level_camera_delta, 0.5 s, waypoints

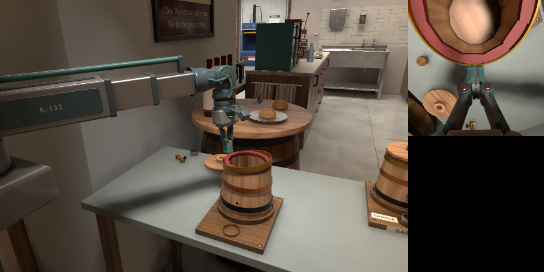R 69 364 827, 8 99 -11, -81 0 -59, 0. Base. Camera 557, -1 36 93, 100 2 0

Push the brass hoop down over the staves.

R470488474500448501500 B500500500
